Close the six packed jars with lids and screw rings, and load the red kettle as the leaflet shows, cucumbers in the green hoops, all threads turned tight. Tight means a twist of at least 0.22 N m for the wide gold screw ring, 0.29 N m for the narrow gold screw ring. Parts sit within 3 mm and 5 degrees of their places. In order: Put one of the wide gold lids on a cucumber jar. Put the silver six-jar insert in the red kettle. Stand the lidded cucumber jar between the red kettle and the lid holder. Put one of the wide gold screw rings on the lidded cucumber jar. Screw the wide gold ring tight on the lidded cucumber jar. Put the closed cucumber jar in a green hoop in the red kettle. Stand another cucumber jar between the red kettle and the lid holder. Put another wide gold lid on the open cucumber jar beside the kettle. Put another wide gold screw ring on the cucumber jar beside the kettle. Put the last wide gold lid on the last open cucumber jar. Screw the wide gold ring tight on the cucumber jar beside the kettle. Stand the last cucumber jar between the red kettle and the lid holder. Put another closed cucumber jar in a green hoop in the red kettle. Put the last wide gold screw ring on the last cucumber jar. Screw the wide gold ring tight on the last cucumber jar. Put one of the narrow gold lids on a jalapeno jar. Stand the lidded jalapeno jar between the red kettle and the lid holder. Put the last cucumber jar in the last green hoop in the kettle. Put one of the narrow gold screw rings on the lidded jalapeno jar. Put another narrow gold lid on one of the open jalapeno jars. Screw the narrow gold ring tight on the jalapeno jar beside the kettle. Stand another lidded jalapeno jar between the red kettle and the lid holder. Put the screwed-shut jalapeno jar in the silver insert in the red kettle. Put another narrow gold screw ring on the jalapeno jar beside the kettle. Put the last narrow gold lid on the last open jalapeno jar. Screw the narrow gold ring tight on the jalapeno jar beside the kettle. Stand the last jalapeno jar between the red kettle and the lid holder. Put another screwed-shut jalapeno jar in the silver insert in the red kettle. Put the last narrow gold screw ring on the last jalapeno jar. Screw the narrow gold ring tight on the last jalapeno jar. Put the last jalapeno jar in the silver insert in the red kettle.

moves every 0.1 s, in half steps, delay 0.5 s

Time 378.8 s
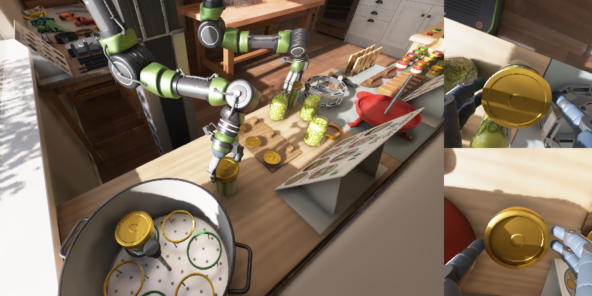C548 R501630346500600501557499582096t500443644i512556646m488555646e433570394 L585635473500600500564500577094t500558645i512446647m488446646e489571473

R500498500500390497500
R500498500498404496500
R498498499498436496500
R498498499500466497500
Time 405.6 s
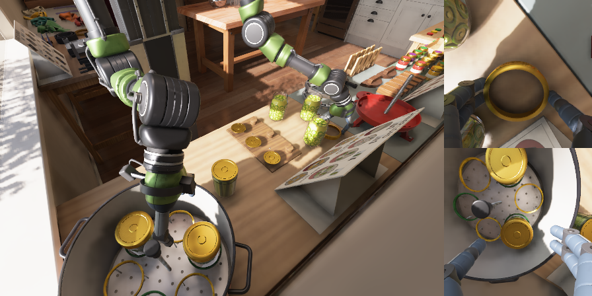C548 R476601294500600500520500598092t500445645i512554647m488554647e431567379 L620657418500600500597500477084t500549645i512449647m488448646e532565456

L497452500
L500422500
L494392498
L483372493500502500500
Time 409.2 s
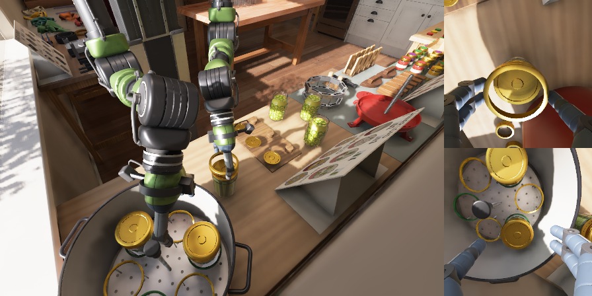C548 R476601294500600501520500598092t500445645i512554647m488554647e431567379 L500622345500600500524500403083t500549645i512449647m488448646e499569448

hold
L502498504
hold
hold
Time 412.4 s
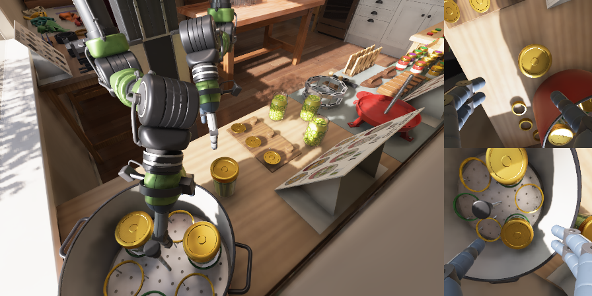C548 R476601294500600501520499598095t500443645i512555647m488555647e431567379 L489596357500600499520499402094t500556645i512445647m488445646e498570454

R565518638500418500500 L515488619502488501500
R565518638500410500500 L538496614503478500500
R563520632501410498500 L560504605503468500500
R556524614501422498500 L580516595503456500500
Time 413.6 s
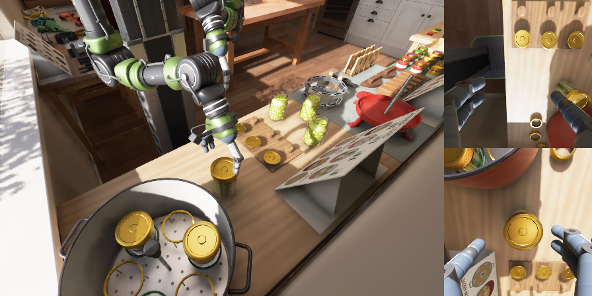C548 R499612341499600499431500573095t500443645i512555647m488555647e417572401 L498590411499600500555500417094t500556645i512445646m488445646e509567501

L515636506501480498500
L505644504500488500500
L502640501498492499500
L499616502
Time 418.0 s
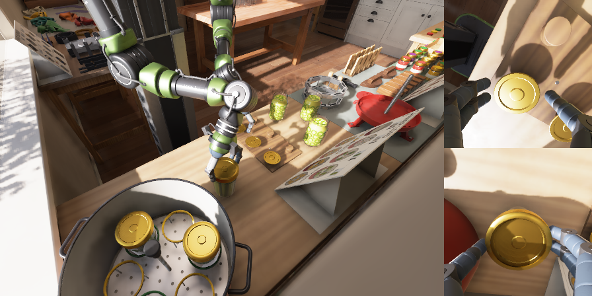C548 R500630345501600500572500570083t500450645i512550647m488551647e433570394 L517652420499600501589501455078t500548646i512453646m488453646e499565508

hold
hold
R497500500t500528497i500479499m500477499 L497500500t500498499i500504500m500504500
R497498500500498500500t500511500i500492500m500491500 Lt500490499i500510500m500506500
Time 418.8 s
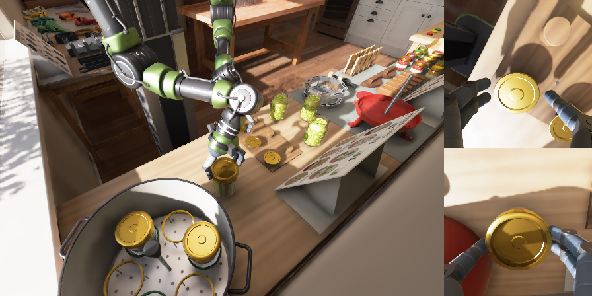C548 R500630345500600500583500556083t500450645i512550647m488551647e437569392 L517652420499600501589501455078t500548646i512453646m488453646e499565508

R498500503500388500500t500494500i500505500m500504500 Lt500497500
R497498500498380499500i500503500m500502500 Lt500496500i500501500
R497498500498378499500t500498501i500501500
R498498499498378499500 Lt500497500i500502500
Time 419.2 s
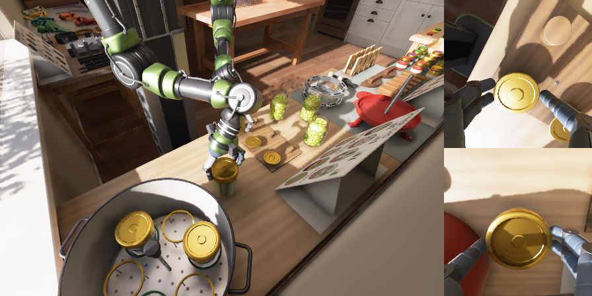C548 R500630345500600500580500561088t500448645i512552647m488553646e436569393 L517652420499600501589501455063t500540645i512460646m488459646e499565508

R500500500498378499500
R500500500500380497500t500501500
R500498500500390497500
R500498500500406497500
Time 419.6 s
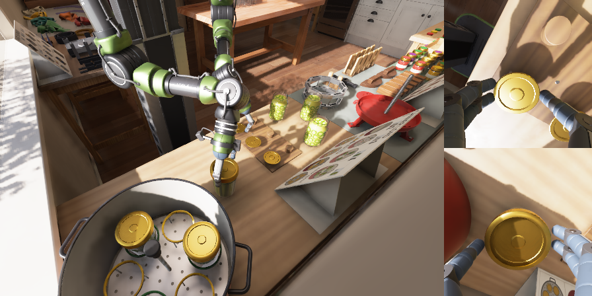C548 R500630345500600501524499597097t500442645i512556647m488556647e427571397 L517652420499600501589501455062t500539645i512461647m488460646e499565508

R500498500498438496500
hold
hold
hold
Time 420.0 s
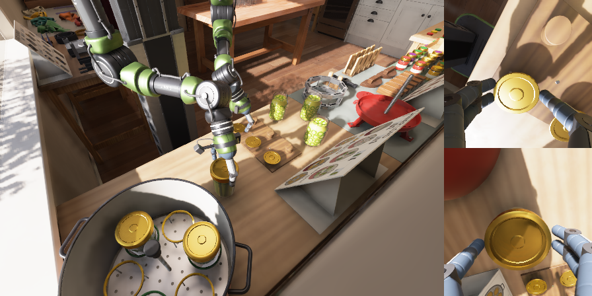C548 R500630345499600501453499588097t500443646i512556647m488556647e418572401 L517652420499600501589501455062t500539645i512460647m488459646e499565508

hold
hold
hold
R498500503 L497500500
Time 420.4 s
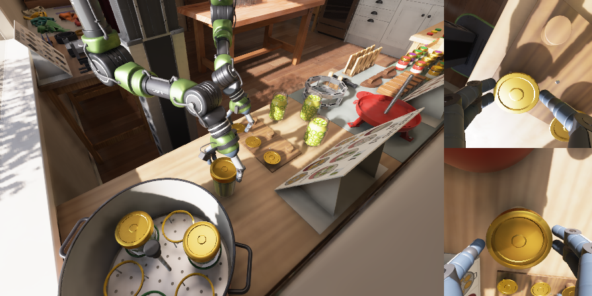C548 R501630345500600500426500567096t500443645i512556647m488556647e414572403 L517652420499600501589501455062t500539645i512460647m488459646e499565508

hold
R498500503
hold
hold
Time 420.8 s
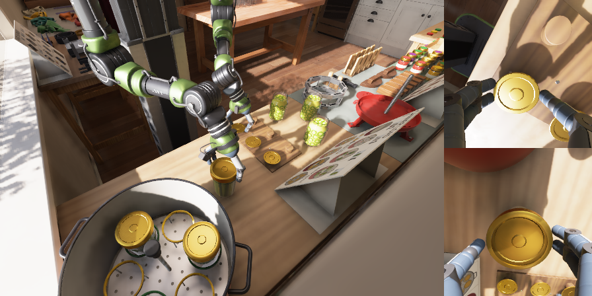C548 R501630345500600500426501567096t500443645i512556647m488556647e414572403 L517652420499600501589501455062t500539645i512460647m488459646e499565508

R497498500t500509500i500492500m500491500 L498484499
R497496500t500512500i500488500m500488500 L500466500500498500500
Rt500512500i500488500m500488500 L505442504500494500500
R499498502t500505500i500497500m500497500 L511424508500486500500
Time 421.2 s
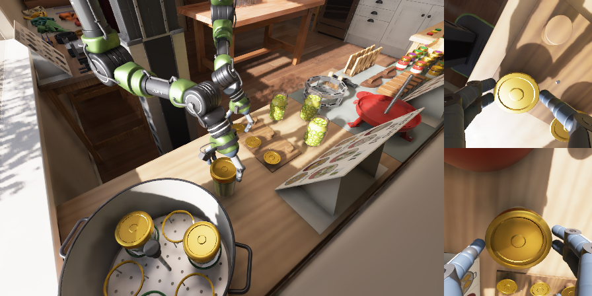C548 R500630345500600500426500567096t500443645i512556647m488556647e414572403 L516652420499600501589501455062t500539645i512460647m488459646e499565508

R498502503500508500500t500518500i500488501m500488501 L523414512500474500500
R496508502500520500500t500530497i500478499m500478499 L535414516500462500500
R495510504502554501500t500533496i500476499m500476499 L548422522500450500500
R493512503502588501500t500535494i500473497m500473497 L557430524501444498500
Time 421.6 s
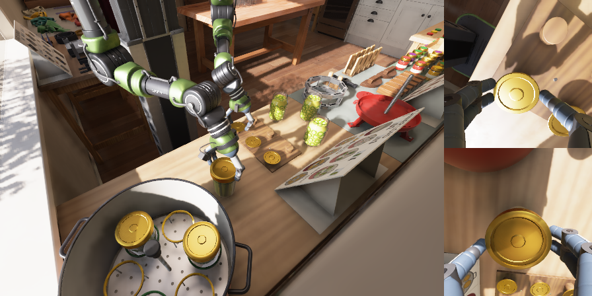C548 R500630345500600500426500567086t500448645i512551647m488551646e414572403 L517649420499600501589501455062t500539645i512460647m488459646e499565508

R493512503502614501500 L565442527501438498500
R493512503499626502500 L569452528501434498500
R495510504499630502500i500474498m500474498 L575460532501432498500
R495510504499632502500 L581466534501428498500
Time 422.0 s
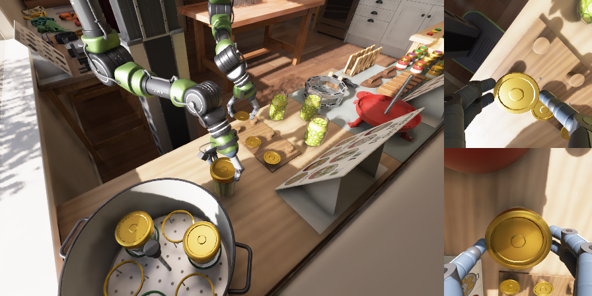C548 R500630345500600500429500570084t500449645i512550647m488550647e414572403 L520636421499600500594501467062t500539645i512460647m488459646e497563511

R496510502500632503500 L596468537501422498500
R496510502500630503500 L612468544501414498500
R498506503500612503500 L621466548502416497500
R499502502500588503500 L621468551502426497500
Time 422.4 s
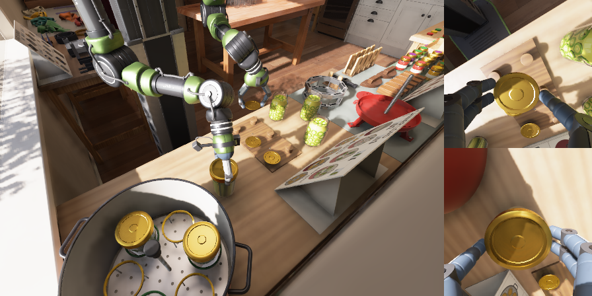C548 R500630345501600500488500599083t500449645i512550646m488549646e419572401 L532625427499600500600501507062t500539645i512460647m488459646e489564508

R499502502500554503500 L600472543503446500500
L575480532503464500500
L543486519501480498500
L519494511
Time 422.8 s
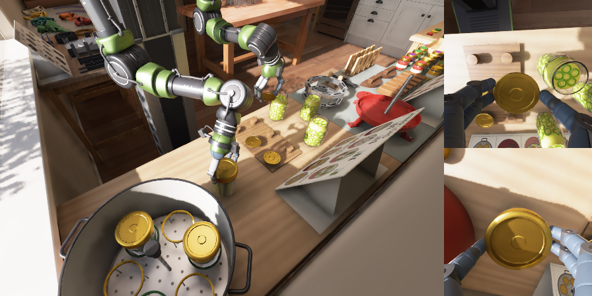C548 R500630345501600500561500579083t500449645i512550646m488549646e430570396 L549619433499600499585501552062t500539645i512460647m488459646e484567496

R497502500 L505496504501498498500
hold
hold
hold
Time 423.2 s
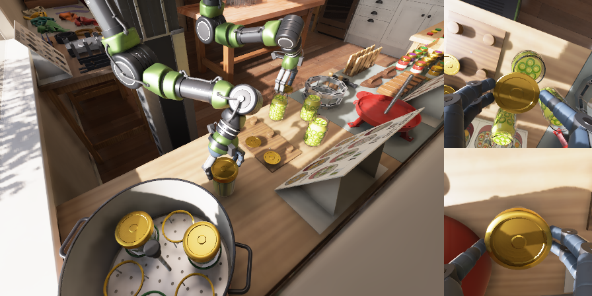C548 R500630345500600500582500557083t500449645i512550646m488549646e436569393 L566615440499600499565501576062t500539645i512460647m488459646e488571482

hold
R499500502t500519499i500485500m500485500 L494512508
R499498502500500500500t500502500i500499500m500499500 L490526517
R497498500500492500500t500499500i500501500m500501500 L482542532
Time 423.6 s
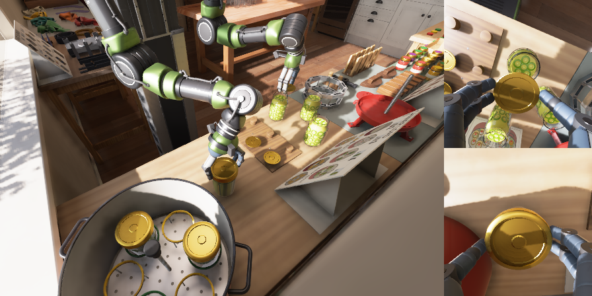C548 R500630345500600500583500556083t500449645i512550646m488550646e436569392 L567614441500600500563500577062t500539645i512460647m488459646e489571480

R497498500500476500500t500498500i500502500m500502500 L479548539
R499498502500442500500t500497500i500503500m500503500 L481548533
R499498502500410500500t500494500i500505500m500505500 L488542521
R498500503500388500500i500505500 L494534508
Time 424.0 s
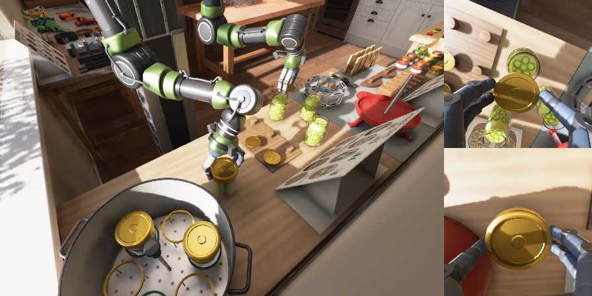C548 R500630345500600500583500556084t500449645i512550646m488550647e436569392 L567615441500600500563500577062t500539645i512460647m488459646e489571480

R497498500498380499500t500498501i500502500m500502500 L496524502
R498500499498378499500
R498498499498378499500i500499500
R500498500498378499500 L500500500
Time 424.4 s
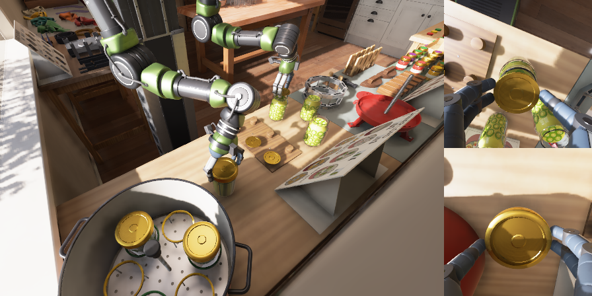C548 R500630345500600501569500572090t500446645i512554646m488553646e435569393 L565623447500600500563500577062t500539645i512460647m488459646e484570483

R499498502500380497500
R500498500500390497500
R500498500500406497500
R500498500498440496500
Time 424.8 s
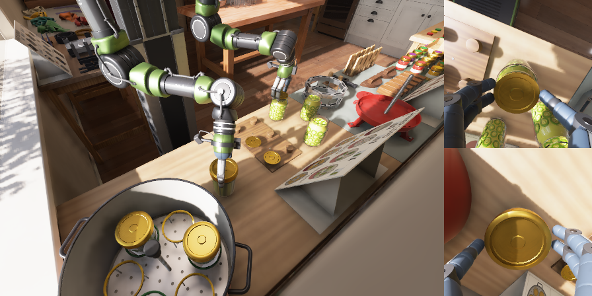C548 R500630345499600501505499600097t500442645i512557646m488556646e424571398 L564628447500600500563500577062t500539645i512460647m488459646e483570484

R498498499500470497500
hold
hold
hold
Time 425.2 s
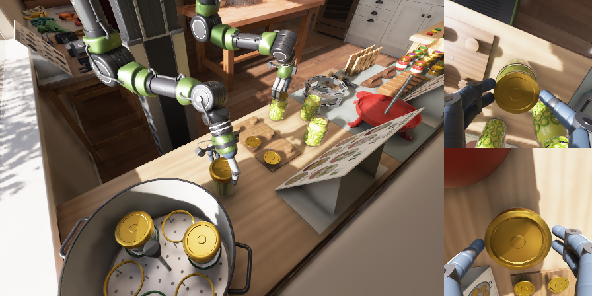C548 R500630346499600501440499580096t500443645i512556646m488556646e416572402 L564628447500600500563500577062t500539645i512460647m488459646e483570484

Rt500504500i500495500m500495500 L496500502t500498500i500502500
R498498503t500512500i500488500m500488500 L497504500t500499500i500501500m500501500
Rt500512500i500487500m500488500 L497514500t500501500i500499500m500499500
R499498502t500501500i500498500m500498500 L500526500t500502500i500498500m500497500
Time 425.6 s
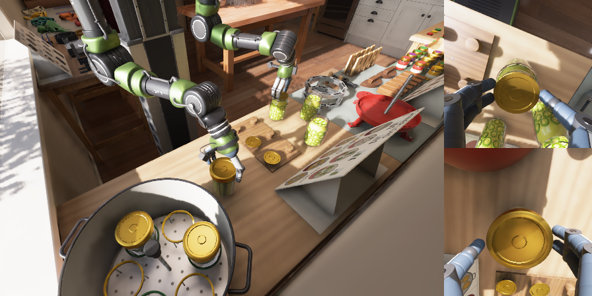C548 R500630345500600500425500567096t500443645i512556646m488556646e414572403 L564628447500600500563500577062t500539645i512460647m488459646e483570484

R499502502500508500500t500512500i500490501m500490501 L500544500t500504500i500496500m500496500
R499506502500520500500t500525498i500481500m500480500 L500558500t500507500i500494500m500494500
R496510502500554500500t500532496i500475499m500474499 L498558499t500514500i500487500m500487500
R496512502500588500500 L497548500t500513500i500488500m500489500
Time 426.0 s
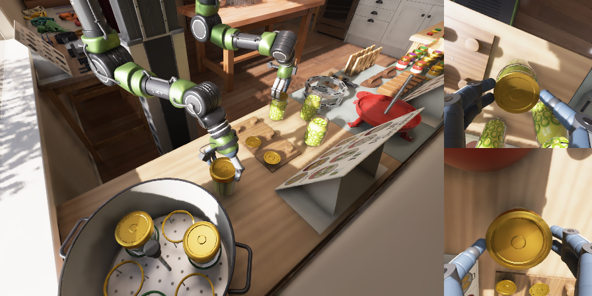C548 R500630345500600500426500567086t500448645i512551646m488552646e414572403 L564628447500600500563500577062t500539645i512460647m488459646e483570484

R495512504500614500500t500533494i500472497m500471497 L497530500t500510500
R496510502499626502500t500533495 Lt500504500
R496510502499630502500
R496510502499632502500
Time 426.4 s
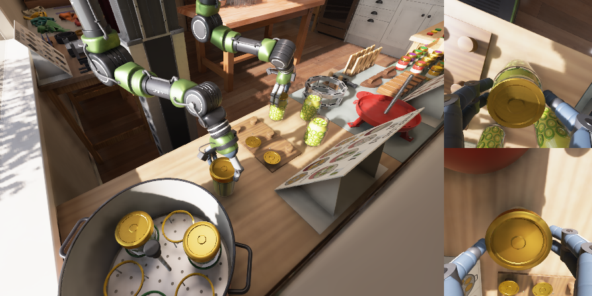C548 R500630345500600500430500572084t500450645i512551647m488551646e414572403 L564636447500600500563500577073t500545645i512456647m488454646e484570483

R496510502499632502500
R496510502499630502500
R497506500500612503500
R498502499500588503500
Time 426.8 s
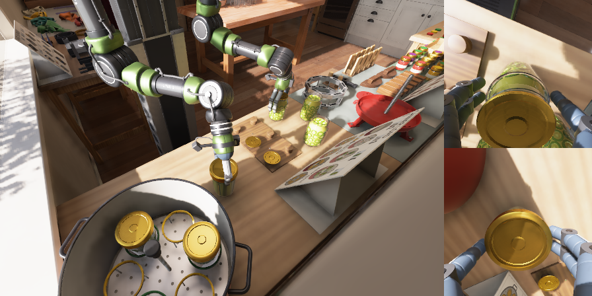C548 R500631346500600501479499598083t500450645i512550646m488550646e419572401 L564641447500600500563500577093t500556646i512446647m488445646e484570483

R498500499500554503500
R498500499500528503500
hold
hold
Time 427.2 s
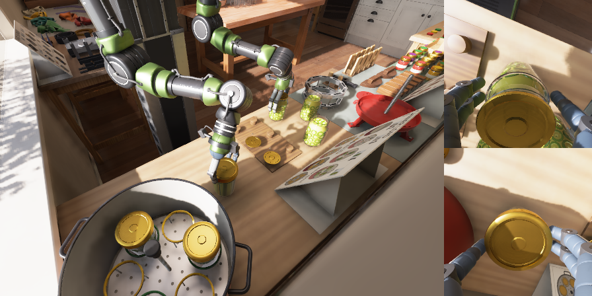C548 R500631346501600500561499579083t500450645i512550646m488550646e430570396 L564641447500600500563500577094t500556646i512445647m488445646e484570483

hold
R497500500t500519499i500485500m500484500 Lt500493500i500507500m500508500
R497498500500498500500t500502500i500499500m500498500 Lt500488500i500512500m500513500
R497498500499490502500t500499500i500501500m500501500 Lt500488500i500512500m500513500
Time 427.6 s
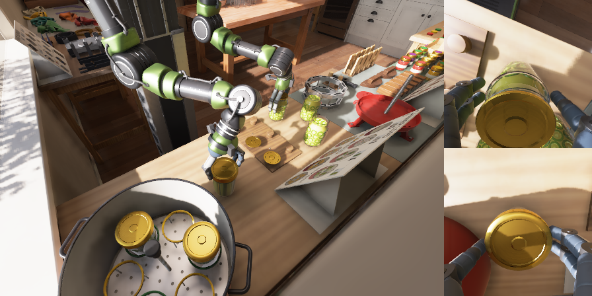C548 R500631346500600500582500557083t500450645i512550646m488550646e436569393 L564641447500600500563500577094t500556646i512445647m488445646e484570483

R499498502499476502500t500497500i500502500m500502500 Lt500488500i500512500m500513500
R500498500500444500500t500497500i500503500m500503500 Lt500499500i500500499m500501500
R499498502500412500500t500494500i500505500m500505500 Lt500489499i500508500m500509500
R497498500500388500500i500504500m500503500 Lt500476496i500517498m500518498
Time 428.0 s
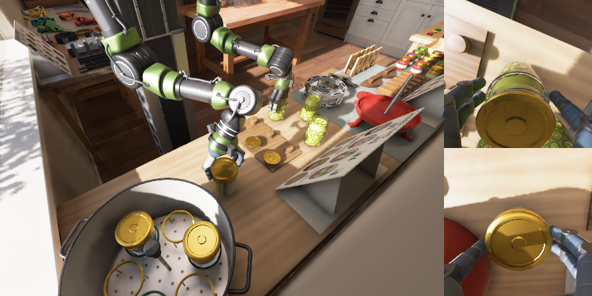C548 R500631346500600500583500556084t500449645i512550646m488551646e436569392 L564641447500600500563500577087t500553646i512448647m488449646e484570483

R497498500498380499500i500502500 Lt500468493i500524497m500526497
R497498500498378499500t500500501 Lm500525496
R497500500500378497500 Lt500467492i500526495m500528495
R498500499500378497500
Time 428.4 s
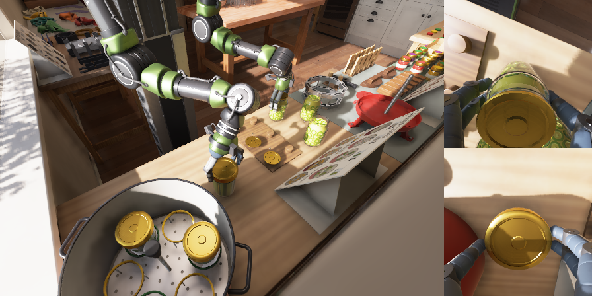C548 R500631346500600501570500572091t500446645i512553646m488554646e435569393 L564641447500600500563500577073t500546646i512456646m488456646e484570483

R500498500500380497500
R500498500498390496500
R500498500498406496500
R498498499498438496500
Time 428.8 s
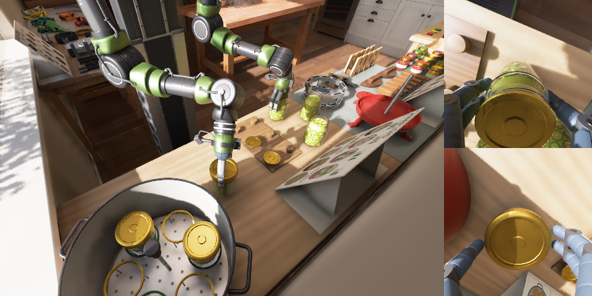C548 R500631346499600501506499600097t500442645i512556646m488556646e424571398 L564641447500600500563500577070t500543645i512457646m488456646e484570483

R498498499
hold
hold
hold
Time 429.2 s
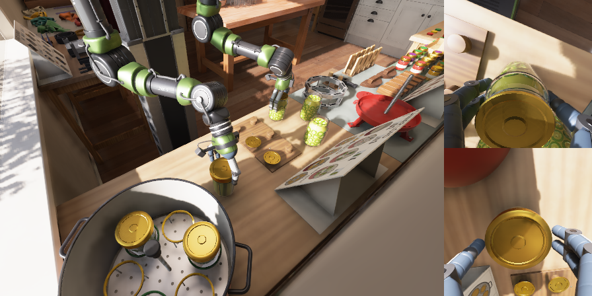C548 R500631346499600501440499580096t500443646i512556646m488556646e416572402 L564641447500600500563500577069t500543645i512457646m488456646e484570483

Rt500504500i500495500m500495500 L499484502
R497496500502500501500t500512500i500487500m500487500 L497468500
Ri500487500m500487500 L495448494501506498500
R499498502500502500500t500501500i500498500m500498500 L489434485500512500500
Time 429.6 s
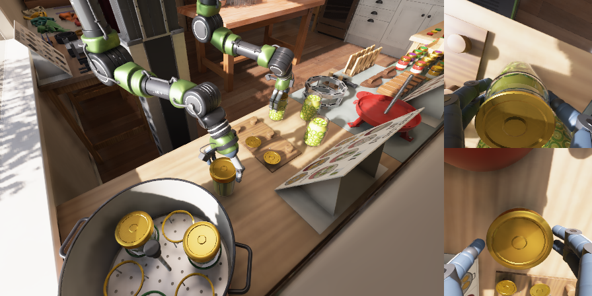C548 R500631346500600500425501567096t500443646i512556646m488556646e414572403 L564641447500600500563500577069t500543645i512457646m488456646e484570483

R496506502500508500500t500512500i500490501m500490501 L481430472500522500500
R495512504498520499500t500525498i500481500m500481500 L472436460500530500500
R492518504500552500500t500532496i500474499m500474499 L466452451500540500500
R492520504500586500500 L464466444500544500500
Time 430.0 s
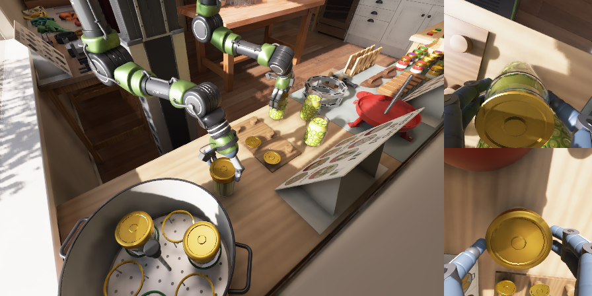C548 R500631346500600500425500567086t500448646i512551646m488551646e413572403 L564639447500600500563500577069t500543645i512457646m488456646e484570483

R490522503502614501500t500534495i500471497m500472497 L456476431500554500500
R490522503499628502500 L446480417498566499500
R490520503499636502500i500472498 L438484401497578500500
R490520503499638502500 L431484391499584502500
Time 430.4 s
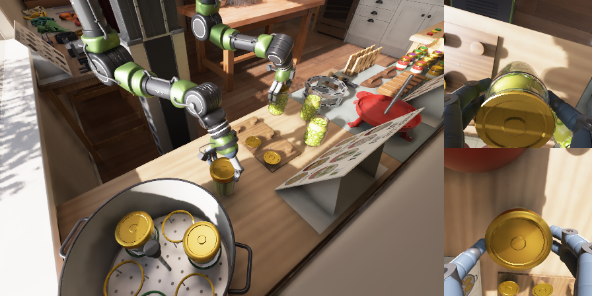C548 R500631346500600500430500572084t500449645i512551646m488550646e414572403 L561628442500600500573500568069t500543645i512457646m488456646e483569486

R490520503500628503500 L429484390499580502500
R490518503500612503500 L434484396499568502500
R490518503502590504500 L446486414497550500500
R490518503502572504500 L460488436499534502500
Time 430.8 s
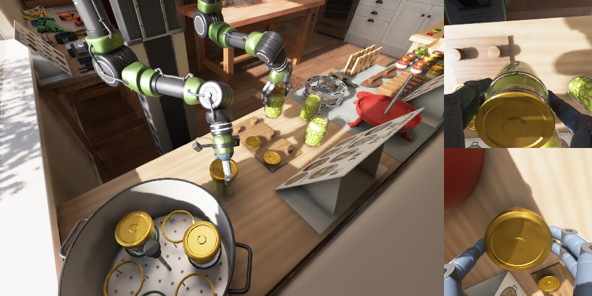C548 R500632346501600500488500599083t500449645i512549646m488549646e418572401 L553625430501600501592499539069t500543645i512457646m488456646e485569491

R492518504502554504500 L474490461499520502500
R492518504500542503500 L487492481
R493518503502528501500
R493518503
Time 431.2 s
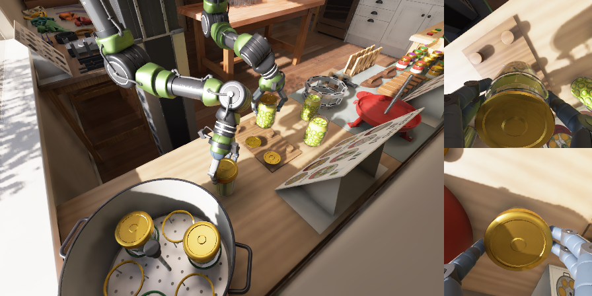C548 R500632346501600499558500582083t500449645i512549646m488549646e429570396 L542623411500600501600500495069t500543645i512457646m488456646e491569492

R493518503502508501500
hold
hold
hold
